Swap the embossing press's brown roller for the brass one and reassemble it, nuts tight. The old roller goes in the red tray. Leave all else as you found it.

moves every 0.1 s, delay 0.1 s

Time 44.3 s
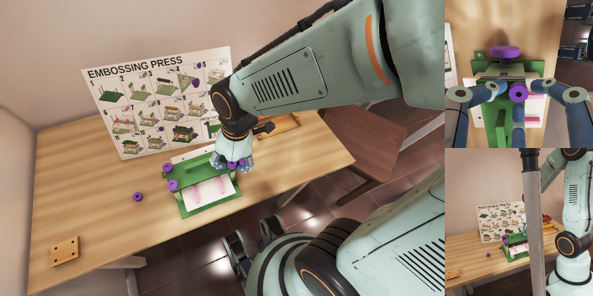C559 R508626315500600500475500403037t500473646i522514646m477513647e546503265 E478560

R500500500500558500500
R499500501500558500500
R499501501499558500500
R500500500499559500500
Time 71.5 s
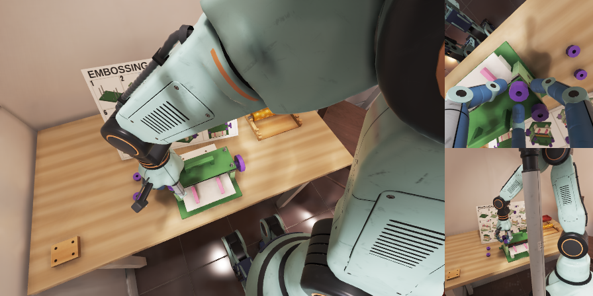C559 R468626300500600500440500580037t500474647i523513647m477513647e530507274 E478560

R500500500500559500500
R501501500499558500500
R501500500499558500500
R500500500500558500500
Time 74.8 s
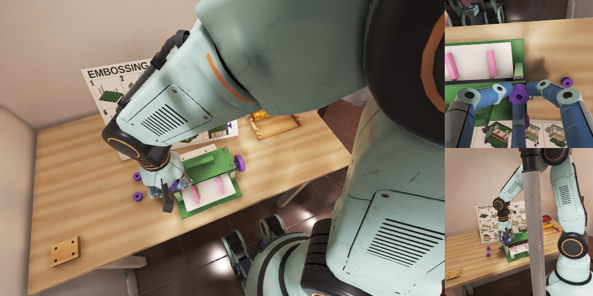C559 R468627300501600500400500510021t500482646i516509646m483509646e529507275 E478560

R499499501500441500500
R499499501500442500500i485493493m517491491
R499500500500442500500
R499500500499443500500
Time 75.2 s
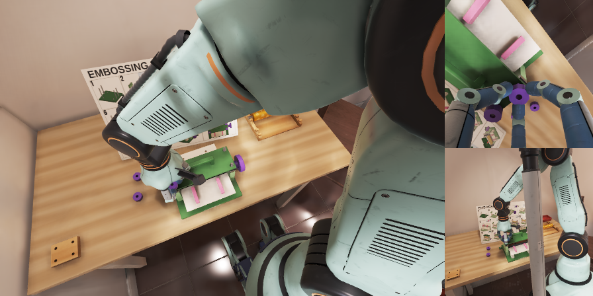C559 R468627300500600501429501429021t500482646i516509646m483509646e529507275 E478560

R499499500499443500500
R499500500500442501500
R499500499500442501500
R499499499500442500500
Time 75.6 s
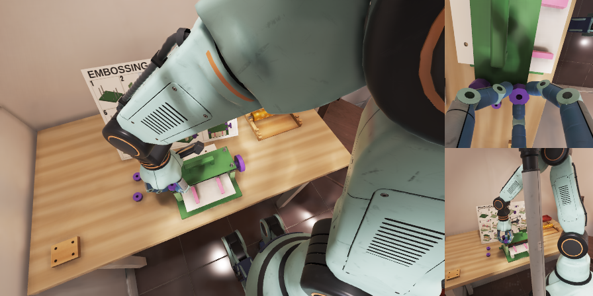C559 R468627300500600500509500400021t500482646i516509646m484509646e529507275 E478560

R499500499500446500500t500510496i488495495m513493494
R500499499500465500500t500503498i496498498m505497498
R500499499500486500500t500499500i501500500m499500500
R500499499500498500500t500497500i503502500m497502500
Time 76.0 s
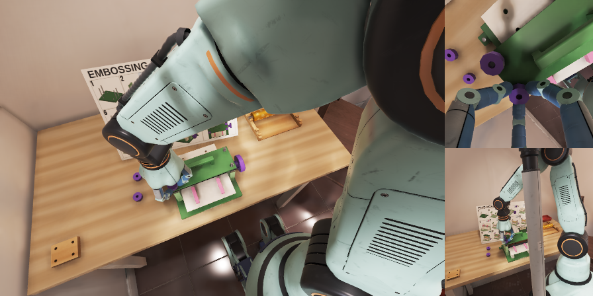C559 R468627300500600500573500432022t500482647i517509646m483509647e529507275 E478560

R500498499500506500500t500496500i504503500m496503500
R500497500500526500500t500493500i506504500m494504500
R500496500500547500500i504502500m496502500
R500497500500556500500t500497500i502501500m498501500
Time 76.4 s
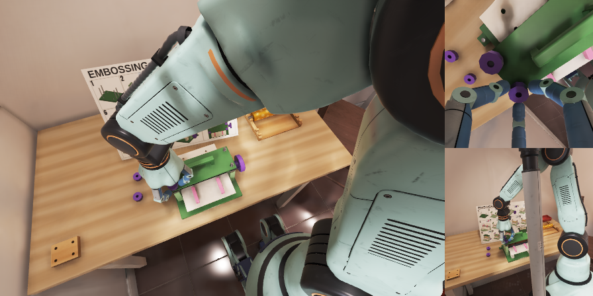C559 R468626300500600500562500422032t500476647i521512646m479512647e530507275 E478560

R500499500500558500500
R500500500500559500500
R500500500500558500500
R500500500500557500500
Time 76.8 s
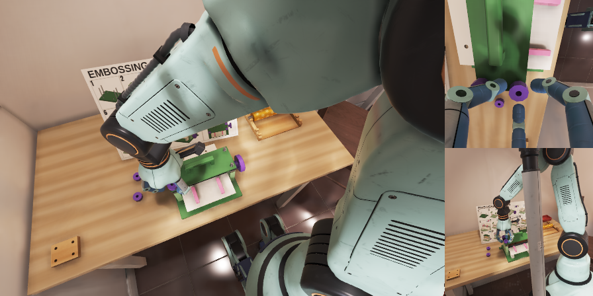C559 R468625300500600500480500402037t500473647i523513647m477513647e530507274 E478560

R500500500500558500500
R500500500500558500500
R500500500500558500500
R500500500499557500500
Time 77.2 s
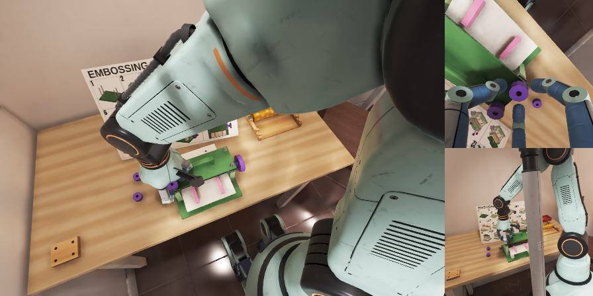C559 R468625300500600501412500453037t500473647i523513647m477513647e531507274 E478560

R500500500499558500500
R500500500500559500500
R500500500500558500500
R500500500500557500500
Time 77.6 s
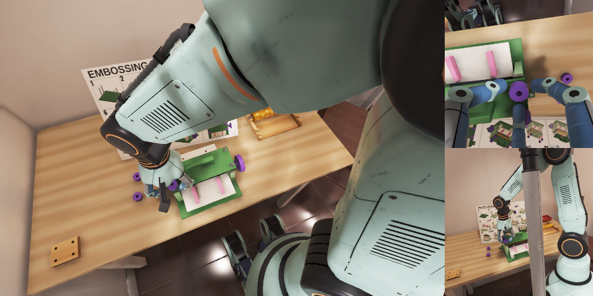C559 R468625300500600500407500538037t500473647i523513647m477513647e530507274 E478560

R500500500500558500500
R500500500500558500500
R500500500500558500500
R501501500499559500500
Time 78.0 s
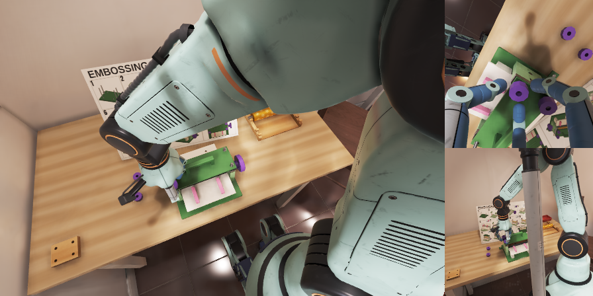C559 R468625300500600501469500595036t500473647i523513647m480514646e530507274 E478560

R500500500499558500500
R500500500500557500500
R500500500501558500500
R500501500500558500500
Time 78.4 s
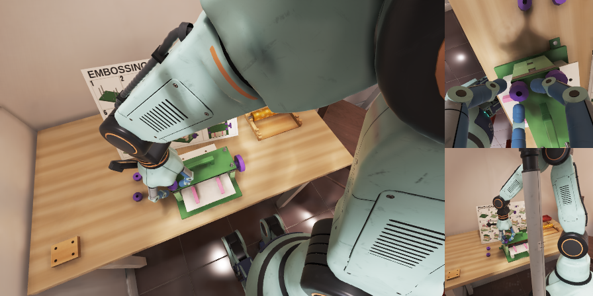C559 R468625300500600500554500584037t500473647i523513647m477513647e530507274 E478560

R500503500500558500500t500506500i495497500m505497500
R500504500500558500500t500502499i498499499m502499499
R500503500500554500500t500506498i492496497m508496497
R500502500500534500500t500505500i496498500m504498500
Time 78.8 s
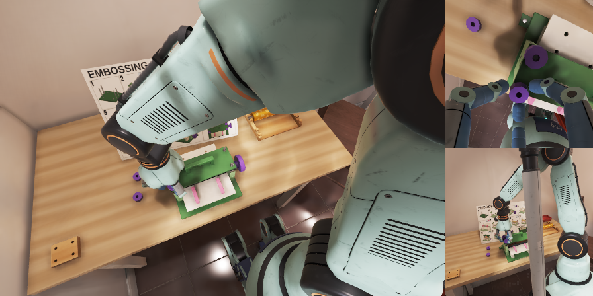C559 R468626300500600500599500512031t500477647i520512646m480512646e530507275 E478560

R500501500500512500500t500503501i498499501m502499501
Rt500503501i503503501m497501501
Rt500502499i497499499m503497499
Rt500507496i490495495m510494495
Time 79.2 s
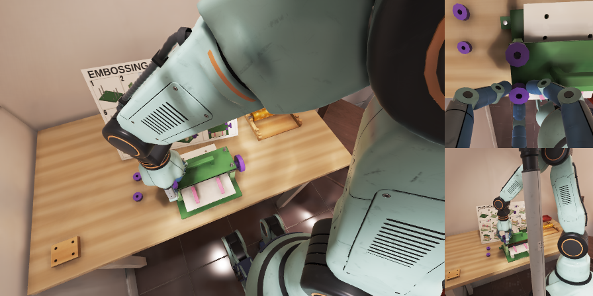C559 R468627300500600500598500482025t500481647i518510646m481511646e530507275 E478560

Rt500511494i484491492m516491492
R500500500500496500500
R500499500500476500500
R500499500500454500500
R500499500500444500500
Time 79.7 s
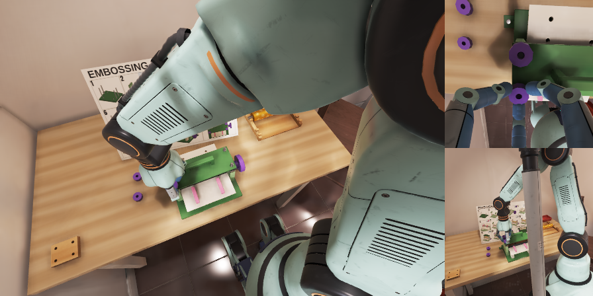C559 R468627300500600500600500498022t500482646i516509645m483510646e529507275 E478560

R500499500500442500500
R500499500500442500500
R500499500500442500500
R500499500500442500500
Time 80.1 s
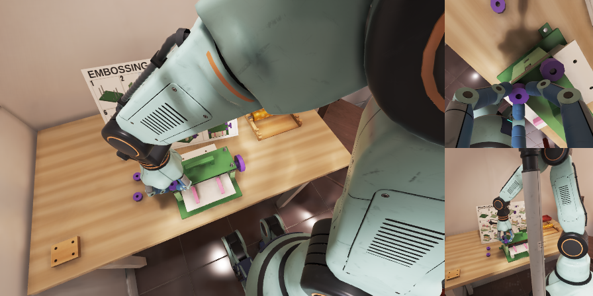C559 R468627300500600500567499574022t500482646i516509645m483509646e529507275 E478560

R500499500500442500500i487490493m514493493
R500499500499443500500
R500499500499443500500
R500499500500442500500
